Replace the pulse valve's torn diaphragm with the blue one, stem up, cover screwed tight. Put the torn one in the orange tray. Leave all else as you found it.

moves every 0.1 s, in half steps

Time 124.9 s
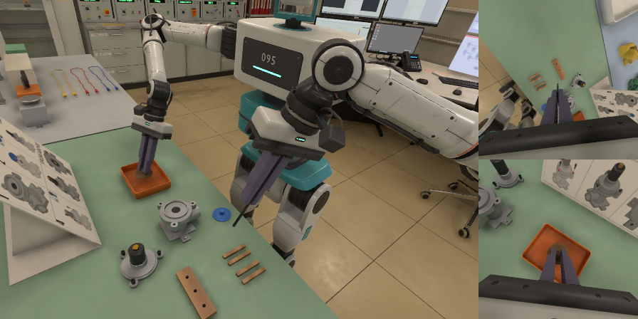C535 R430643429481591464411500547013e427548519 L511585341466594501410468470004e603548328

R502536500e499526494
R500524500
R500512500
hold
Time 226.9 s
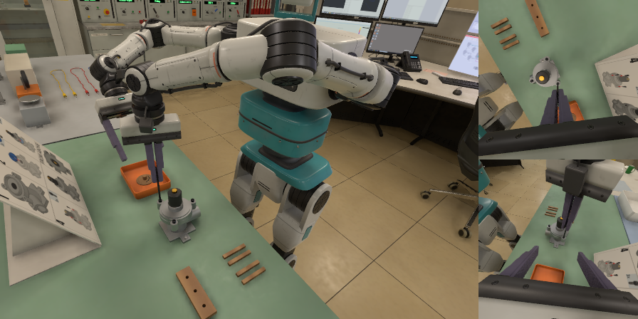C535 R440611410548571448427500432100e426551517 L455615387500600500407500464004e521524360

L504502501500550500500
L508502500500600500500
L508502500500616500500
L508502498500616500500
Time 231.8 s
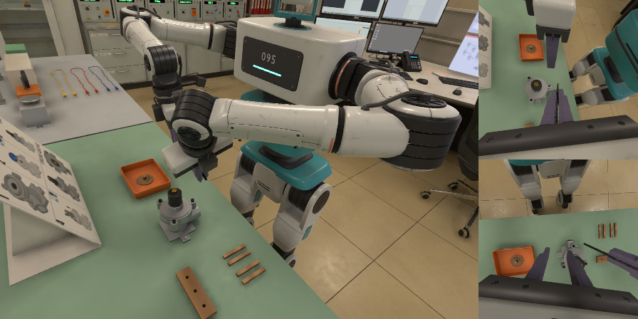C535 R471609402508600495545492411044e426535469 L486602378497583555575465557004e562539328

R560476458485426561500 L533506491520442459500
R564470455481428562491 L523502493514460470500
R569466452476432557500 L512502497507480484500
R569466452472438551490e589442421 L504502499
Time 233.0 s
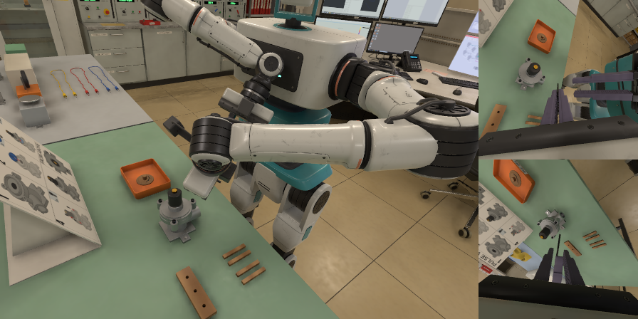C535 R494598385459579455591529469025e455515436 L491603376496578563542444572004e568539326

R487524487
R484530481500500498496
R484532481500500498493
R486530483
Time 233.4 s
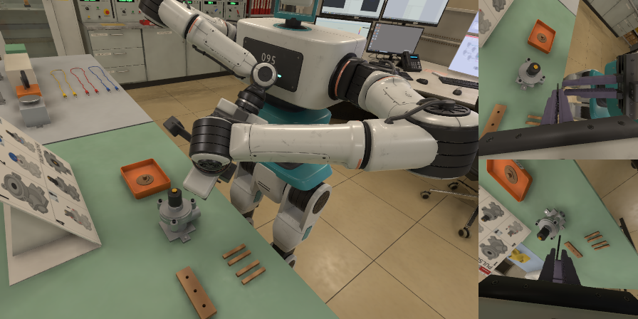C535 R491604382460579455591529469015e454519435 L491603376496578563542444572004e568539326

R486524485
R492516492
hold
hold
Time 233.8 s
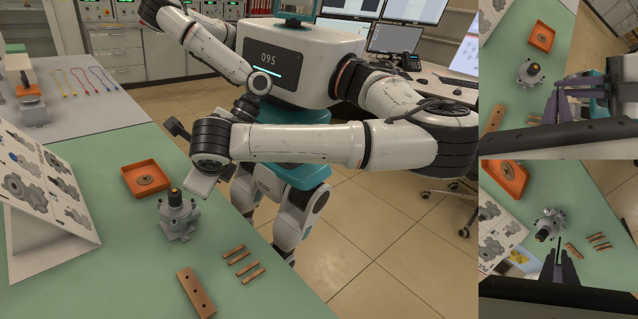C535 R489608380460579455591529470015e453521435 L491603376496578563542444571004e568539326

R500498500500500500485
hold
hold
hold
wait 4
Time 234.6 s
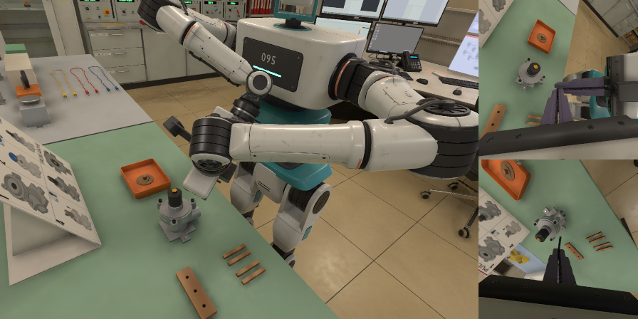C535 R489608380460579455591529469005e453521435 L491603376496578563542444571004e568539326

hold
hold
R502500500
hold
hold
L500500500500500500518
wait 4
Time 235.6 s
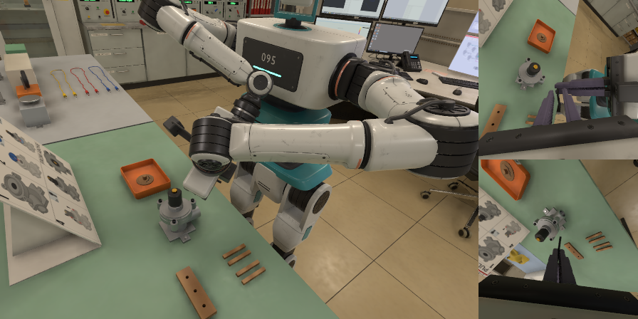C535 R489608380460579455591529470005e453521435 L491603376496578563542444571022e568539326

hold
L501492494
L502476481
L508458461500498502500
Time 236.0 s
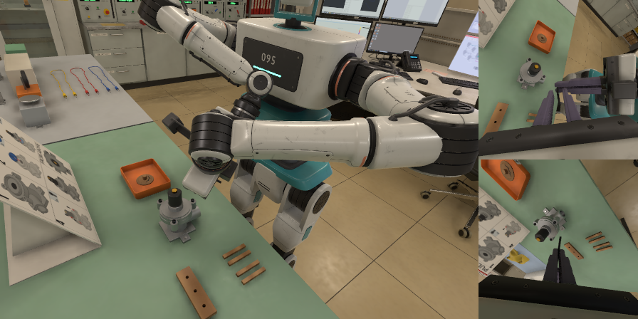C535 R489608380460579455591529470005e453521435 L492599373496578563542444571022e569539326

L518446441499496506500
R505504497496508493500 L533448427498494509516
R514512489491522477500 L548460422499490513500
R526522478485540460500 L556470420500486516534e601500502
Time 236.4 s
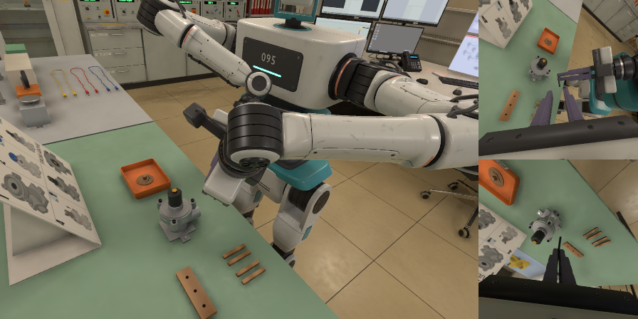C535 R491610378464582455589516458005e452523434 L500589357485577562542449575039e582537325

R536530469482558447500 L558470420500486518500
R541534464482570438500 L558470422500486516525
R543534462485576434500 L558472422498486517500
R543534462489578433500 L558472422498486517517
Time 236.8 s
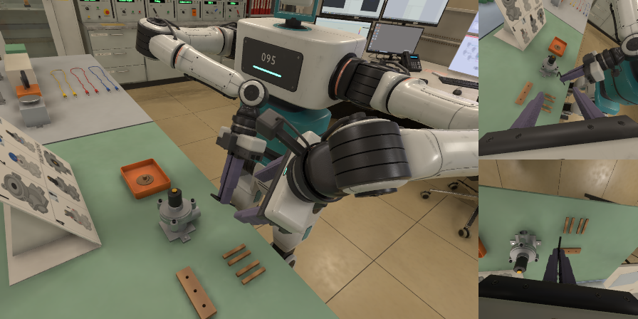C535 R500617370482590461551474418005e449538433 L513582339467575558540456580085e603539328

R543534462494580436500 L556472422499486515500
R545534461499582439500 L549474434499490513508
R545532463503582440500 L537482453500492510500
R543532464510582443500 L520490471499496506500
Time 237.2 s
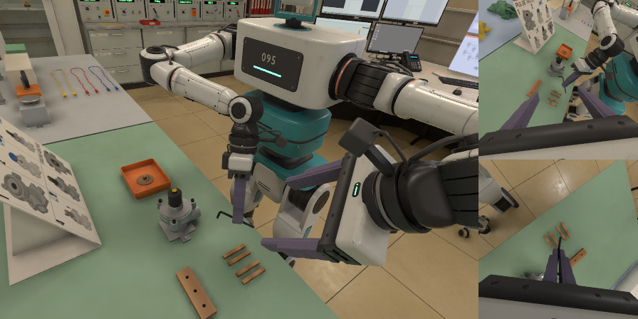C535 R510624362503594467478469408005e450554432 L523577326455571555537459583100e613541332

R543532464514582444500 L508496488
R542542466515576449500
R533558472518564459500
R522564481512544473500
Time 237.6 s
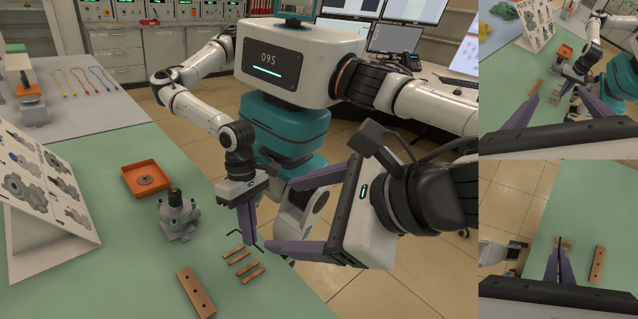C535 R518635355521594474427497432005e456569431 L523577325455571554538460583100e614541332

R510556492504520489500
R502538500500504498500
R500516502
hold
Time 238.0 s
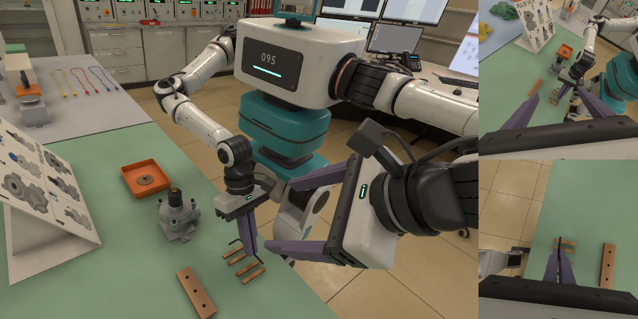C535 R519642355522594473424500436005e458574432 L523577326456571554538460583100e614541332

hold
R498516498
R495534497
R498534498
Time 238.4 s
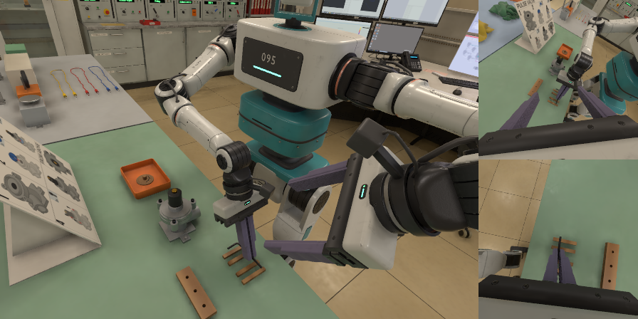C535 R518647354522594474424500435005e459576432 L523577326456571554538460583100e614541332

R500524498
R500518500
R500516500
R498510500
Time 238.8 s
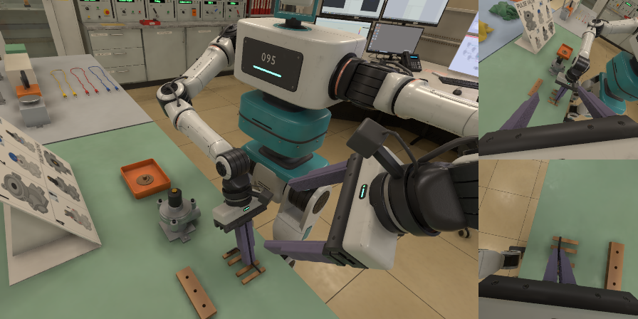C535 R518651354522594474424500435005e460578432 L523577326456571554538460583100e614541332

hold
R500500500
hold
R500500500500500500510
R500500500500500500509
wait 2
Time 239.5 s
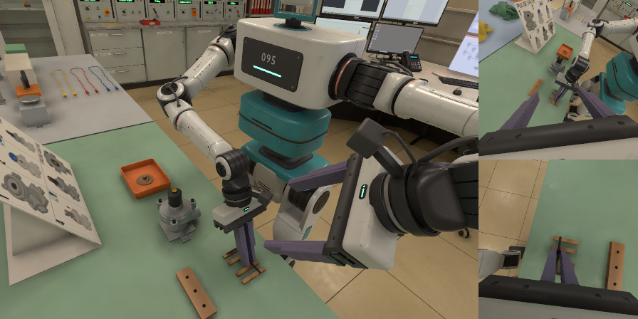C535 R518651354522594473424500435014e460578432 L523577326456571554538460583100e614541332

hold
hold
R500496500
R495478505
R488456513
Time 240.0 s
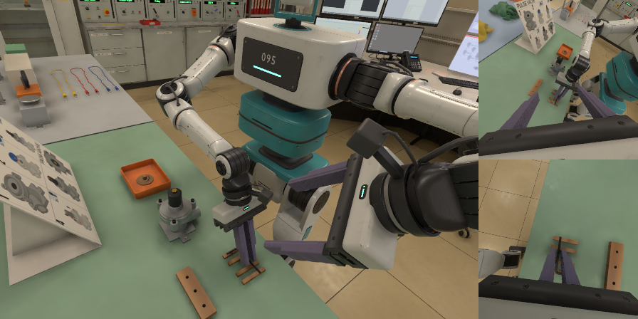C535 R518649354522594473424500435014e459577432 L523577326456571554538460583100e614541332

R480430523
R477410528500498500524
R472402531
R469400534502500500540
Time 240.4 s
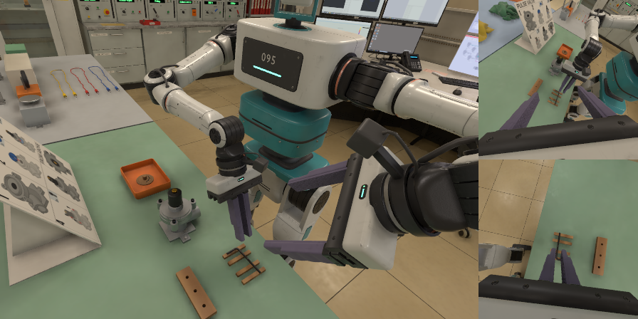C535 R513631360522594473424499435014e449568436 L523577326455571554538460583100e614541332

R469398536502500500540
R469400536502500500540
R469402536502500500539
R470406533502500500540
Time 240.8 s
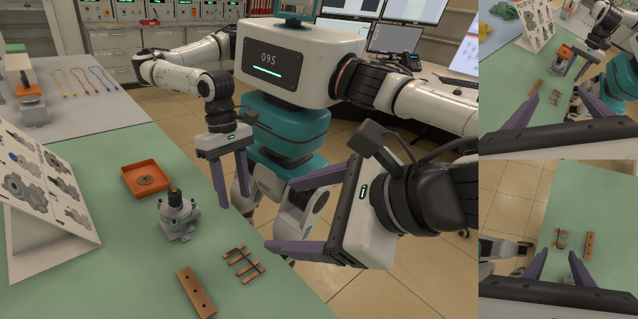C535 R506608368522594473424499435059e441558441 L523577326455571554538460583100e614541332

R477426526502500500540
R485450518
R492476510
hold
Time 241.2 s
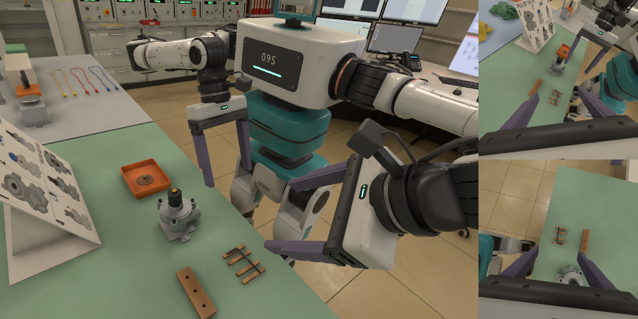C535 R502597372522594473424500436099e438552444 L523577326456571554538460583100e614541332

R500500500
hold
hold
hold
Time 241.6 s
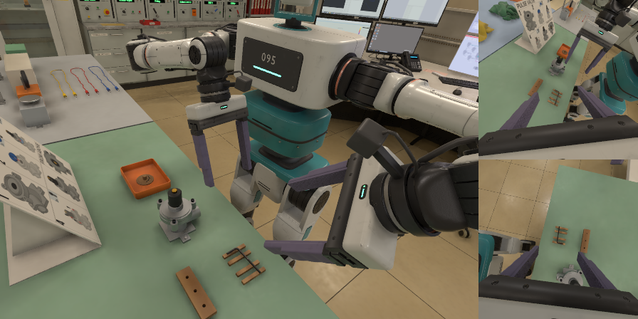C535 R502597372522594474424500435099e438552444 L523577326456571554538460583100e614541332

hold
hold
hold
